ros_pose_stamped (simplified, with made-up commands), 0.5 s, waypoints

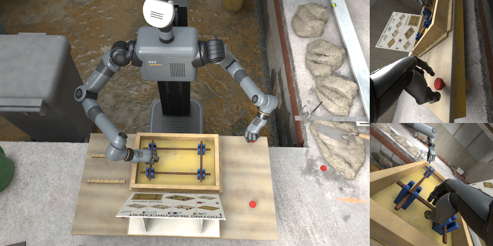R 490 -88 238, -1 25 -97, -5 97 25, 24, tips 16 26 123, 25 67 124, 6 67 124, -13 40 65. L 349 458 211, 36 20 -91, -65 76 -9, 30, tips 17 -15 123, 26 -78 125, 6 -44 75, -13 -40 67. Base. Camera 966 120 1609, -45 -2 -89, -3 100 -1
right_pose: {position: {x: 0.4895, y: -0.0876, z: 0.2377}, orientation: {x: 0.025, y: -0.992, z: -0.126, w: 0.001}}
right_gripper: {position: 0.0243}
right_thumb: {thumb_x: 0.0165, thumb_y: 0.0265, thumb_z: 0.1235}
right_index: {index_x: 0.0254, index_y: 0.0672, index_z: 0.1243}
right_middle: {middle_x: 0.0056, middle_y: 0.0673, middle_z: 0.1243}
right_ring: {ring_x: -0.0131, ring_y: 0.0400, ring_z: 0.0649}
left_pose: {position: {x: 0.3488, y: 0.4583, z: 0.2113}, orientation: {x: -0.346, y: 0.915, z: 0.030, w: 0.207}}
left_gripper: {position: 0.0297}
left_thumb: {thumb_x: 0.0169, thumb_y: -0.0146, thumb_z: 0.1231}
left_index: {index_x: 0.0263, index_y: -0.0778, index_z: 0.1254}
left_middle: {middle_x: 0.0056, middle_y: -0.0439, middle_z: 0.0751}
left_ring: {ring_x: -0.0131, ring_y: -0.0403, ring_z: 0.0670}
base: {forward: 0.0000, left: 0.0000, turn_left: 0.000}

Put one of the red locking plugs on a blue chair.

right_pose: {position: {x: 0.4891, y: -0.0874, z: 0.2453}, orientation: {x: 0.025, y: -0.992, z: -0.126, w: 0.001}}
right_gripper: {position: 0.0246}
right_thumb: {thumb_x: 0.0166, thumb_y: 0.0257, thumb_z: 0.1235}
right_index: {index_x: 0.0258, index_y: 0.0673, index_z: 0.1243}
right_middle: {middle_x: 0.0056, middle_y: 0.0674, middle_z: 0.1242}
right_ring: {ring_x: -0.0131, ring_y: 0.0398, ring_z: 0.0666}
left_pose: {position: {x: 0.3493, y: 0.4587, z: 0.1980}, orientation: {x: -0.346, y: 0.915, z: 0.032, w: 0.206}}
left_gripper: {position: 0.0017}
left_thumb: {thumb_x: 0.0169, thumb_y: -0.0295, thumb_z: 0.1239}
left_index: {index_x: 0.0249, index_y: -0.0658, index_z: 0.1255}
left_middle: {middle_x: 0.0056, middle_y: -0.0439, middle_z: 0.0749}
left_ring: {ring_x: -0.0131, ring_y: -0.0403, ring_z: 0.0673}
base: {forward: 0.0001, left: 0.0000, turn_left: 0.000}
